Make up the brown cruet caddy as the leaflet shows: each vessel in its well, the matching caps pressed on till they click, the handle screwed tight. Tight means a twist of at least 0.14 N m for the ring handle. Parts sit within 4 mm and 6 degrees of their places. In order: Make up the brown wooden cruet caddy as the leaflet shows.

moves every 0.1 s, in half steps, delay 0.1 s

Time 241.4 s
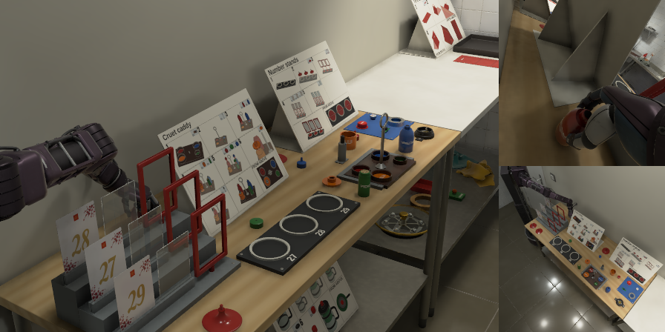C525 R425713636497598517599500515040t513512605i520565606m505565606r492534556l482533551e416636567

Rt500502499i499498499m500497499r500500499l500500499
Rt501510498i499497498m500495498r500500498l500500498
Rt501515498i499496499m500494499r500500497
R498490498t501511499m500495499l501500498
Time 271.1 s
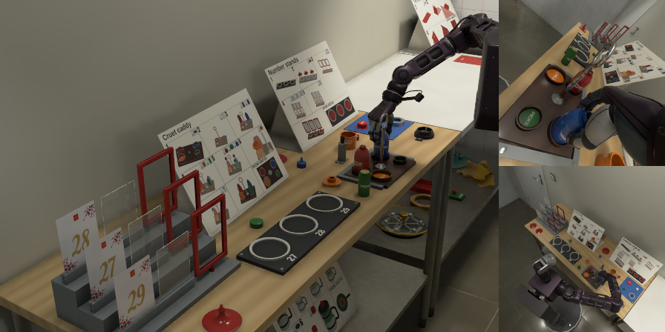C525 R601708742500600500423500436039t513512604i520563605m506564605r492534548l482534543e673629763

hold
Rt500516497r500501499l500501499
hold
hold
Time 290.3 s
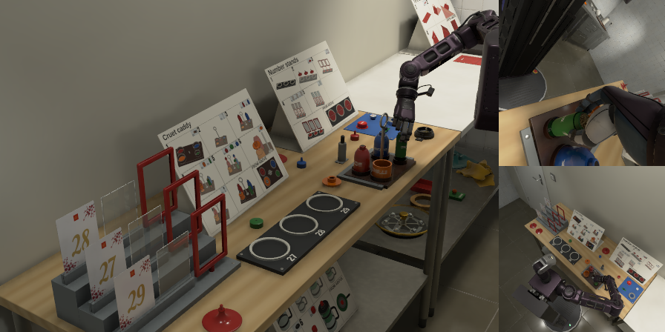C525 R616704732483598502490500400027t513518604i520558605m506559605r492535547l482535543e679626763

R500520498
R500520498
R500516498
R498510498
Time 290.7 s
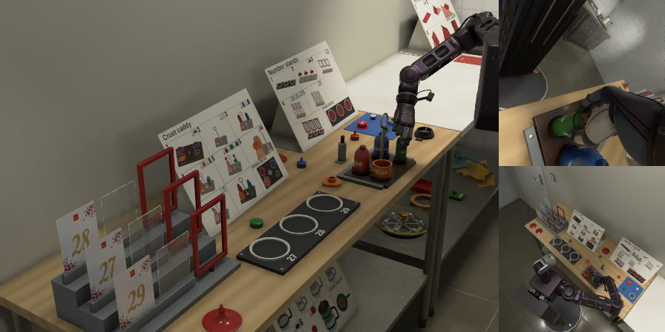C525 R616708732483598502490500400027t513518604i520558605m506559605r492535547l482535543e677628763

R500506498
hold
Rt503516496r500501500
hold
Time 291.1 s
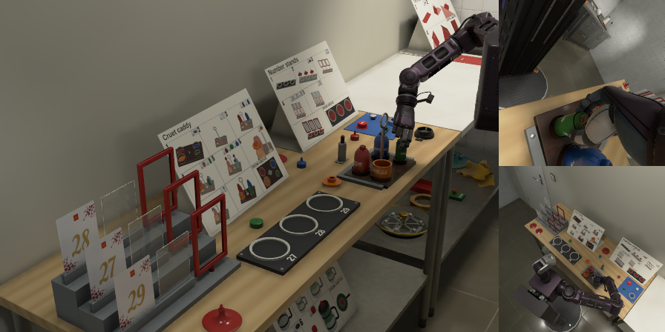C525 R616709732482598502490500400027t513518604i520558605m506559605r492535547l482535543e676628763

Rt502512497i499494499m499493498
Rt500504500i500498500m500498500
Rt499499500i500501500m500501500r500499500
Rt499497500i500503500m501503500
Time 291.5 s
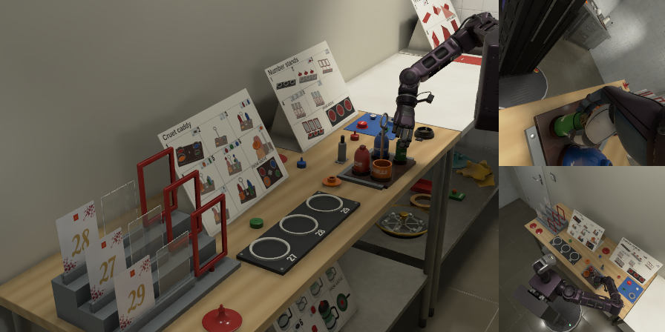C525 R616709732482598502490500400029t513517605i520558606m505559606r492536547l482535543e676628763

Rt500496500i500505500m500505500
R498498498t500490500i500512500m500512500r500500501l500500502
Rt500492500i500510500m500509500r500499505l500499503
Rt500495500i500506500l501498505
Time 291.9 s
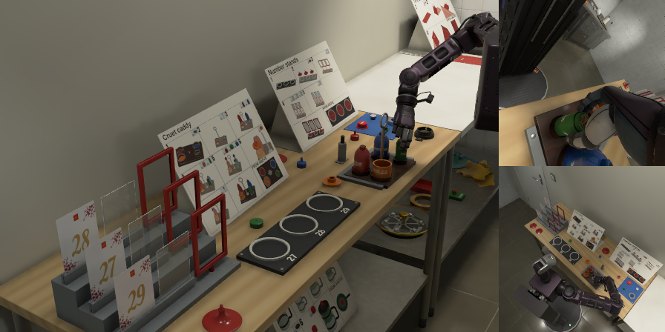C525 R616709732482598502490500400045t513510605i520567606m505568606r492535548l482535544e676628763

Rt500499500l500499503
R500500498r500500502l500500503
Rr500500502
hold
R500496498m500499500r500500502
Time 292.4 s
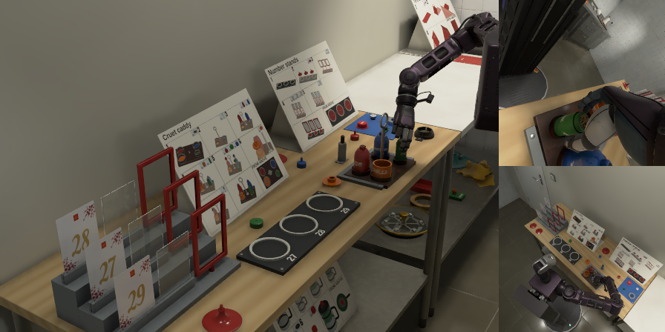C525 R616709732482598502490500400051t513508605i520571606m506571606r492534553l482533549e676628763

R500486498r500500502l501499501
R498474498
R497452506500502500500
R494438519500506500500
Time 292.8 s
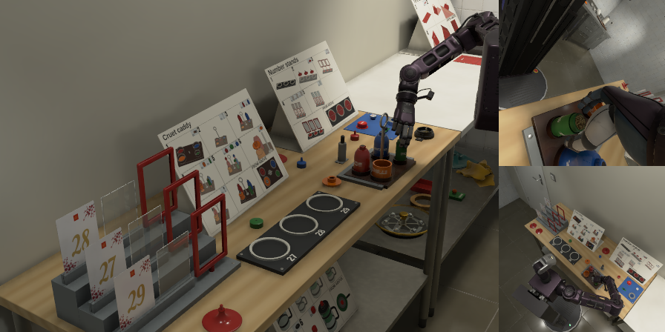C525 R616705732482598502490500400050t513508605i520571606m506570606r492534555l482533550e678627763

R484448554500516500500
R474472587500524500500e504490501
R467486604500530500500e485490503
R464488607500532500500
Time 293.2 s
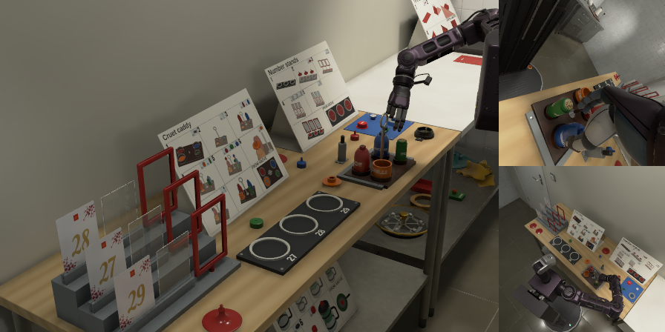C525 R612696746483598504478500403050t513508605i520571606m506570606r492534555l482532550e681625762

R461486605500534500500
R454482599502536500500
R433478577502544498500
R414474550502550498500
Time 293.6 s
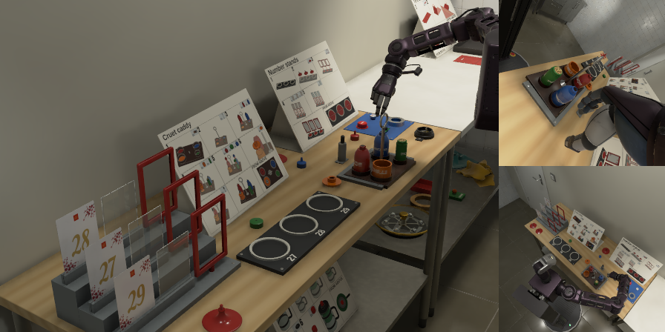C525 R603693767484598507455499411050t513508605i520571606m506570606r492534555l482532550e676624763

R402472505502550500500
R401472464502544500500
R404474434502538500500
R411476421502534502500e443462492
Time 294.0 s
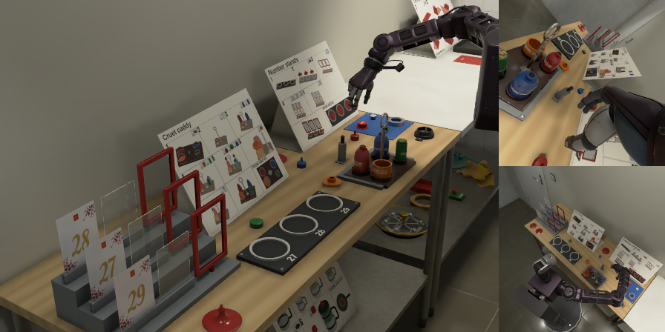C525 R584688767489599512428500431050t513508605i520571606m506570606r492534555l482532550e665622763

R415480418502532502500e439464489
R419486420500532500500e431478486
R433516433500534500500e436502484
R450542448500534502500e444510484
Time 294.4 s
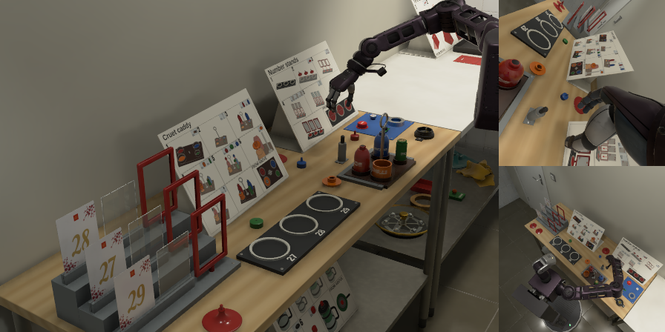C525 R567685752492599515414501449050t513508605i520571606m506570606r492534555l482532550e652616761

R475548469500524502500e465520490
R490534486500514502500e483518495
R501518496e496512499
Re502510502
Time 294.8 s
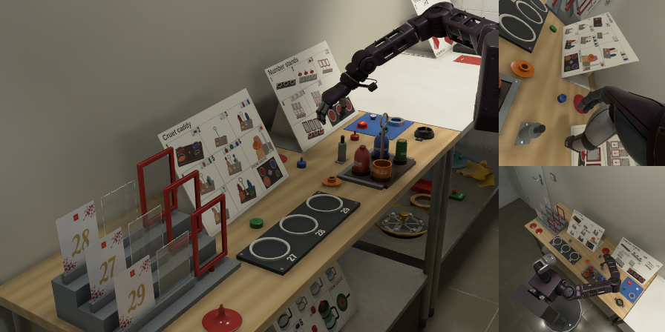C525 R562693747494598516407500463050t513508605i520571606m506570606r492534555l482532550e644619758

hold
hold
hold
hold
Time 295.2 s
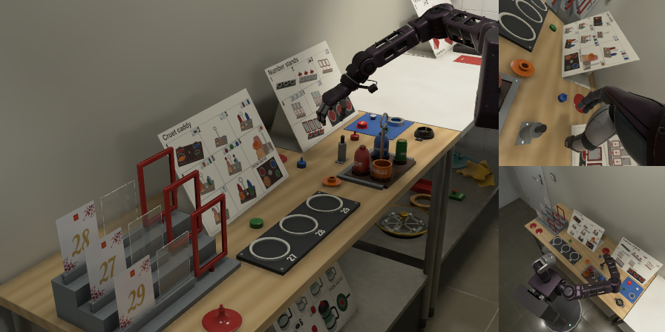C525 R562694747494598516407500463050t513508605i520571606m506570606r492534555l482532550e644620759

hold
R502498498
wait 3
B500501503
B499503512
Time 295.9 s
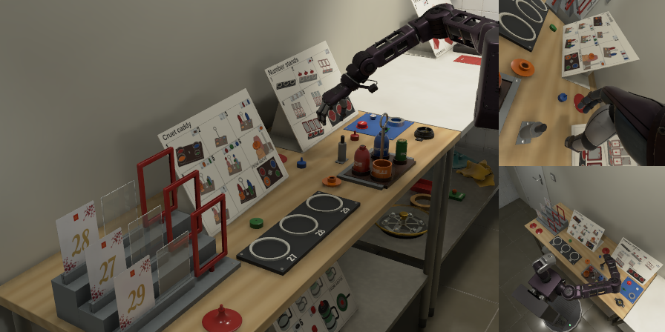C525 R562694747494598516407500463050t513508605i520571606m506570606r492534555l482532550e644620759

B498506526
R501498494 B496508541
B495511553
B494514563
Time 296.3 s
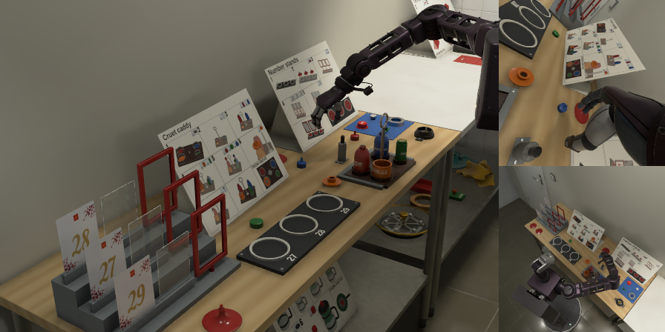C525 R556694738492598516410500457050t513508605i520571606m506570606r492534555l482532550e637620754

B494516570
B493516576
B493516579
B493516577
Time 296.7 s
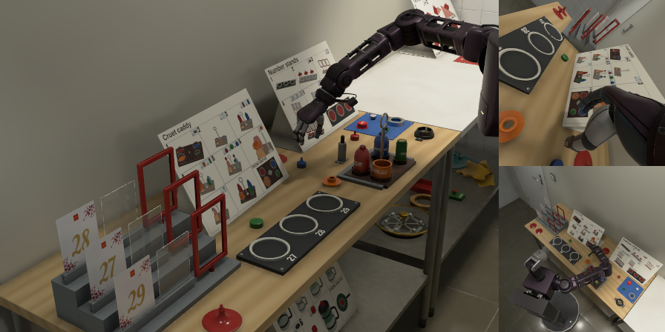C525 R539694706490598514420500440050t513508605i520571606m506570606r492534555l482532550e615620739

B493516574
B494515567
B495513559
B496510548
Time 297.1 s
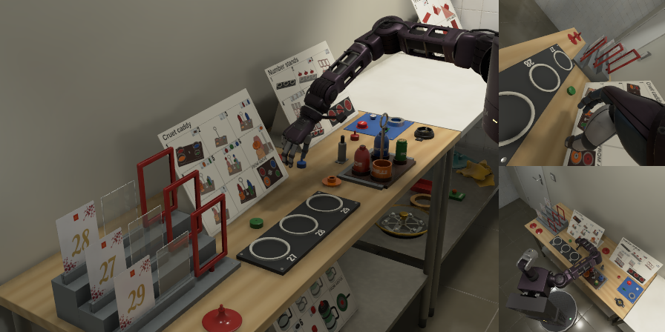C525 R529694670487598512435500424050t513508605i520571606m506570606r492534555l482532550e597620718

B497507534
B498505520
hold
hold
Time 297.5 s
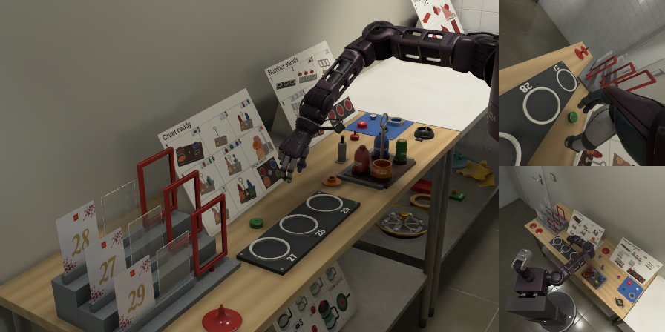C525 R526694651486598510443500418050t513508605i520571606m506570606r492534555l482532550e589620706

hold
hold
hold
R493506495500506500500
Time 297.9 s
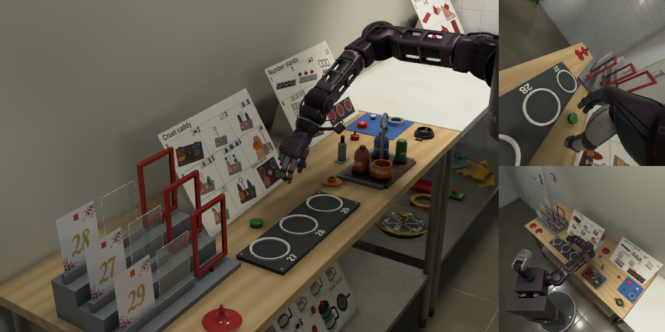C525 R526694651486598510443500418050t513508605i520571606m506570606r492534555l482532550e589620706

R483516491500512500500
R464534485500524500500
R445548478500534500500
R428560473500542500500
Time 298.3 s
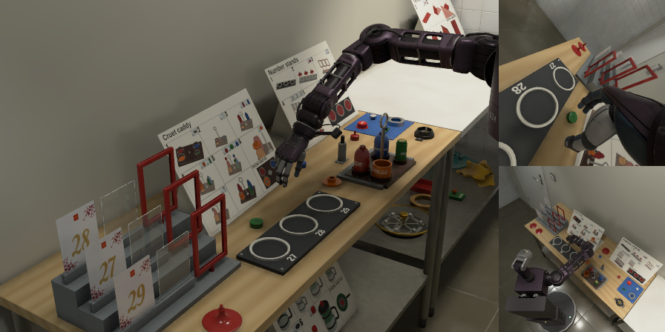C525 R523697650487599511436500423050t513508605i520571606m506570606r492534555l482532550e586622702

R422566470500546502500
R428562473502546502500
R439550479502540502500
R456536484502528502500
